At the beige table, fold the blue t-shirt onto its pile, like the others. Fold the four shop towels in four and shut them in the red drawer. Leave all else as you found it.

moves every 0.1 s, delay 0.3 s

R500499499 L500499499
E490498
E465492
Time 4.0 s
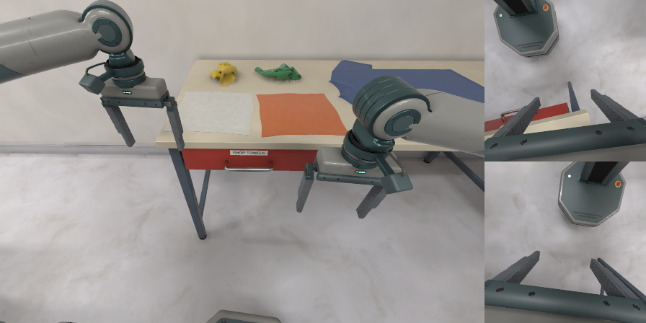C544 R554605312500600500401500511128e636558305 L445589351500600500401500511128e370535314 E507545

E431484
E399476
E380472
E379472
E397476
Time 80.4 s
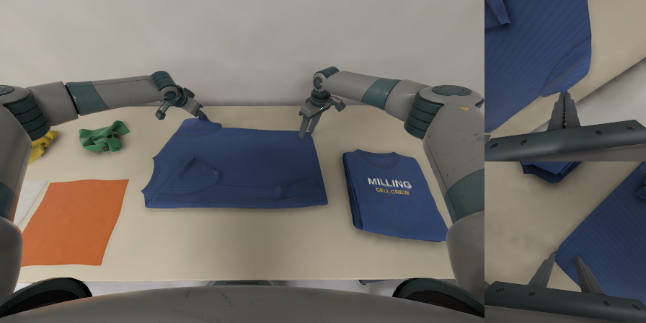C555 R574670403500600500419500442050e608573329 L458652414523585548418491556003e387570322 E500555

hold
hold
hold
hold
R499500498
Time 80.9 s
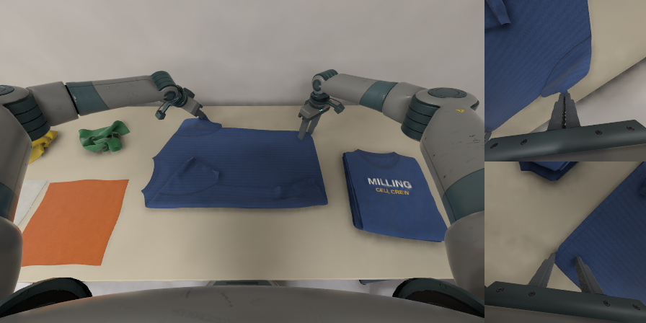C555 R574672403500600500418500442050e607575329 L458652414523585548418491556003e387570322 E500555

R498503497
R498506497
R498506497
R499505498500500500493
R498503497
R497503496500500500490
R497503496500500500490
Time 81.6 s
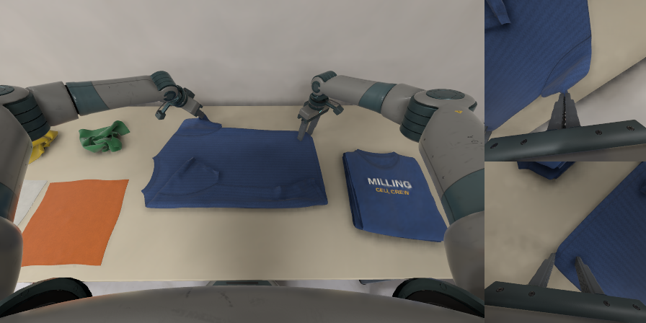C555 R574673403500600500418500442050e607576329 L458652414523585548418491556003e387570322 E500555

R497503495500500500494
R497503495
R497502495500500500493
R496502495
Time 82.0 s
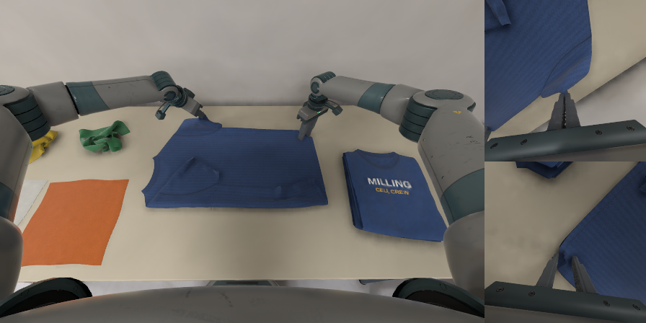C555 R573673403500600500418500442034e606576329 L458652414523585548418491556003e387570323 E500555

R496503495500500500494
R496503495
R496502495499500500493
R496502494
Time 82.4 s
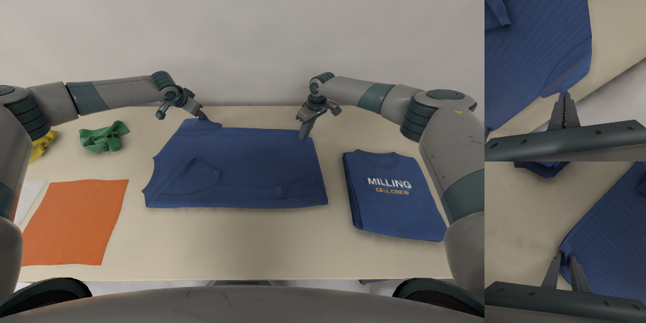C555 R572673402500600501418500442022e607576329 L458652414523585548418491556003e387570323 E500555

R496503494499500500496
R496503494
R497503495
R496502495
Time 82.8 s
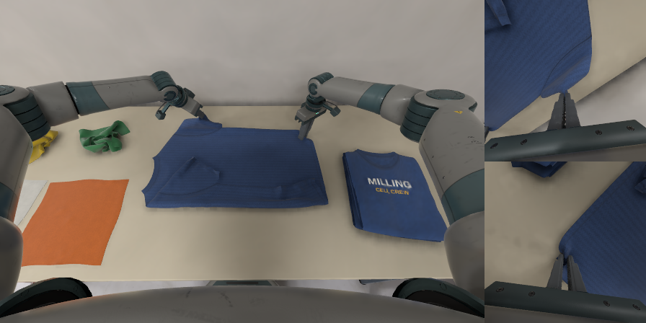C555 R571673401500600500418500442011e607576329 L458652414523585548418491556003e387570323 E500555

R497503495
hold
hold
hold
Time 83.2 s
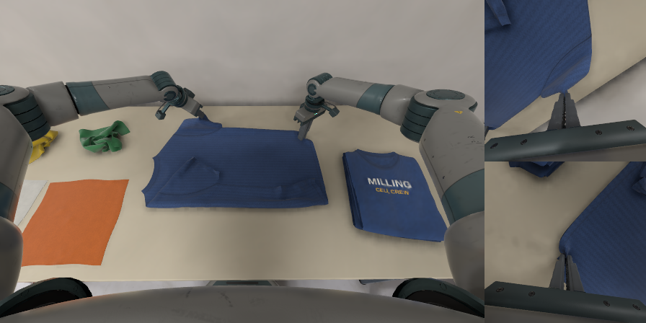C555 R570673401500600500418500442005e607576329 L458652414523585548418491556003e387570323 E500555

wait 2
R501496494504500500500 L500498497
R502490491507500500500 L500496496501500500500
R504484489511500501500 L499495494
R504480489512500501500 L499494493502500500500
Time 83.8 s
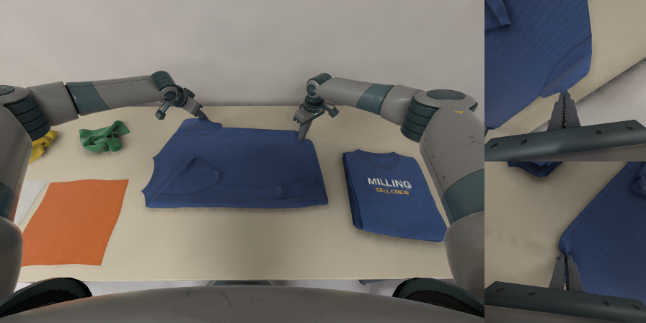C555 R569673400500600500418500442005e607576329 L458652414523585548418491556003e387570323 E500555

R504481490511500501500 L499492491502500500500
R502486491509500501500 L498491489503500500500
R502489491510500500500 L498487483504500500500
R502489490512500500500 L497483477505500500500
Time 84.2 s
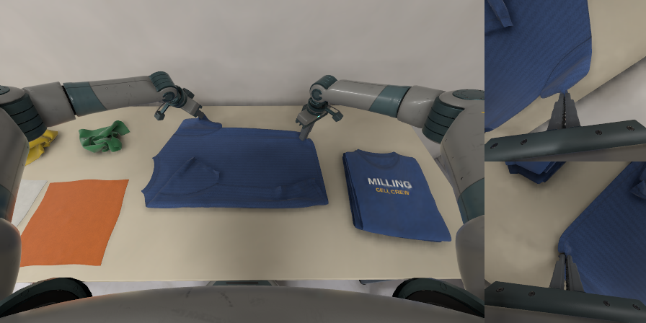C555 R570669397500599511418506443005e616573325 L458650413523584549418490556003e385569322 E500555

R503488487515500500500 L497481468507500500500
R502488485517500501500 L496480461509500500500
R502490483518500501500 L496483455512500500500
R501492483519500501500e524505478 L497486452514501500500
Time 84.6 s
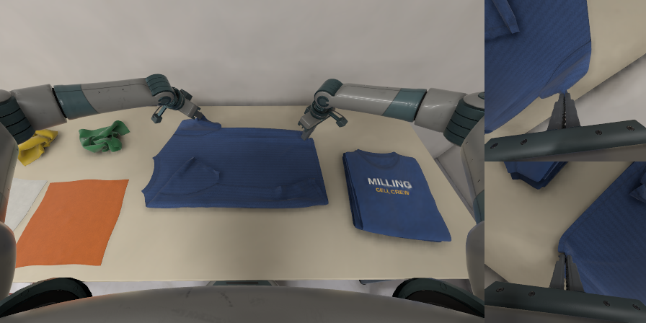C555 R571666395500598522418513444005e624571320 L458647408523582552418488555003e381569319 E500555

R500494483519500500500 L498491450515501500500
R500495484519500500500 L498493450515500500500e476521469
R499497485518500500500 L500498450515500499500e480524470
R499499486517500501500 L501503451514500499500
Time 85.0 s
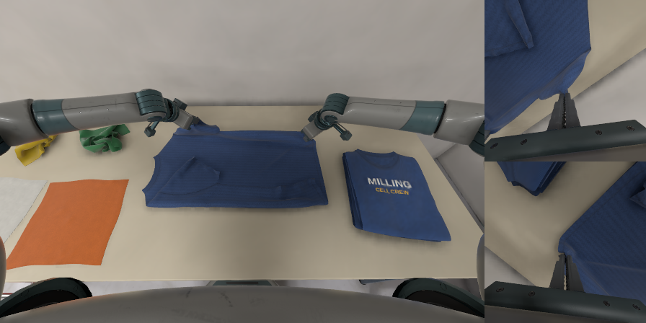C555 R572663391500592540418523447005e633571314 L456642395522575562418481554003e372571311 E500555

R500501487516500501500 L502511452513500499500
R500503488516499500500 L502517453513500500500
R500504488515500500500 L503521455512500500500
R499505488514500500500 L503524456511500500500e497537474
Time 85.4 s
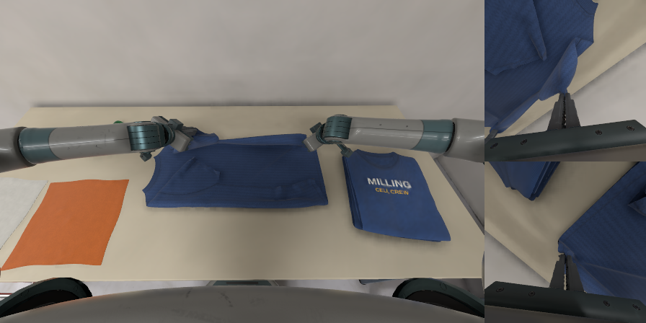C554 R572662386500582557418532453005e639575307 L456642380523565572418473550003e365578302 E500555

R499505489514500500500 L503527458509500500500e499534476
R500505490513500500500 L503529461508500500500e501533477
R499505491511500500500 L503530465507500500500e503531479
R499505492509500500500 L503528470506500500500e504528482
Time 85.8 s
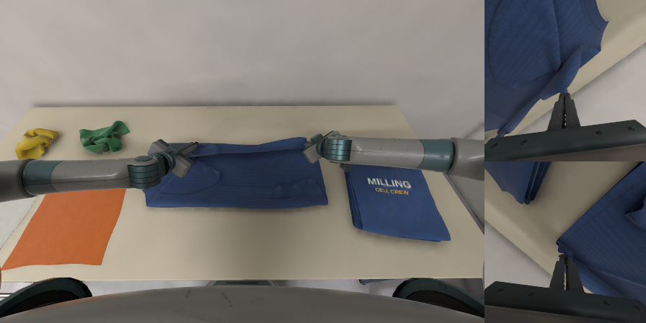C554 R572664383500573568418539458005e642581301 L457649367523556579418467547003e362589293 E500555

R499504494507500500500 L502523477505500500500
R500503495505500500500 L502518484
R500501497503500500495 L501511490
hold
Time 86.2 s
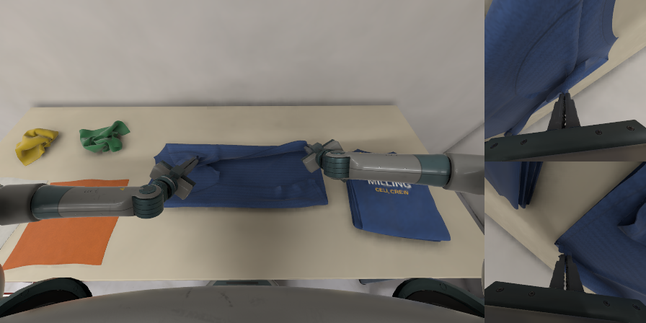C554 R572666381500565576418544463005e643587297 L458658357523550583418464544003e363598286 E500555

L500502497
hold
hold
hold
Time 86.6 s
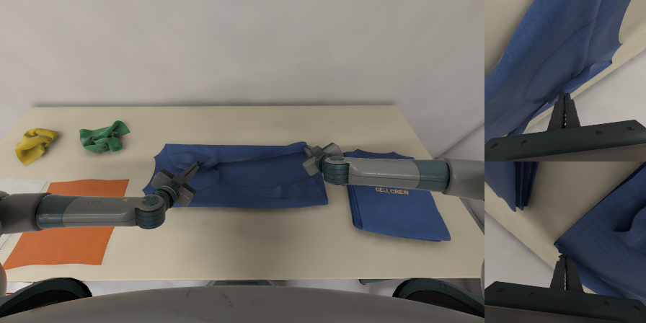C554 R572666380499562578418545464003e643589296 L458661354523549584418463544003e363602284 E500555

hold
hold
hold
hold
R500499499 L500500501
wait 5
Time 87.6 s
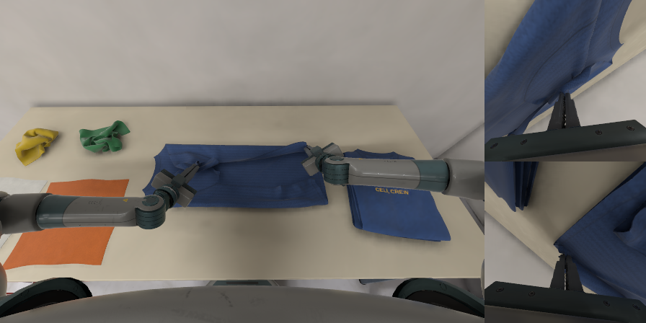C554 R572666380499562578418545464003e643590296 L458662354523549584418463544003e364603284 E500555

R500499497501500500500 L500499497
R500499496502500500500 L500500494
R501500493504500500500 L500501490
R501500491505500500500 L500502487
R501500491505500500500 L499502486
R501499493504500500511 L499502488501500499515
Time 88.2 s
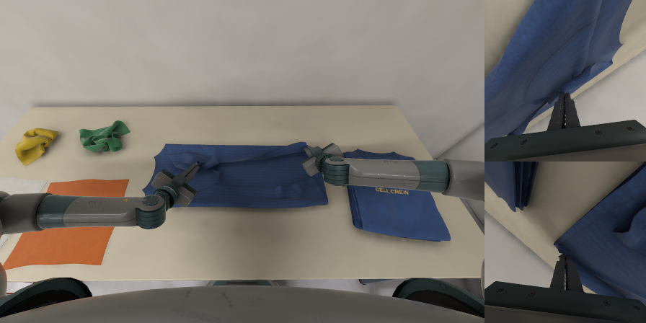C554 R572666380499562579418545464003e643590295 L458662354523549584418463544003e364603283 E500555

hold
R500500497 L500500496
L500499498500500500500
R500499499500500500515 L500499498500500500518
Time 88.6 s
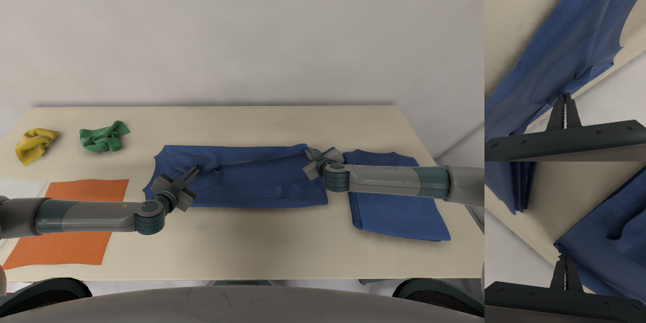C554 R572667377499558582418546466011e644592293 L458663350523549584418463544018e363604281 E500555

hold
hold
R500496497498500500500 L500497498498499500500
R500494495496501501500 L500494496495498500500
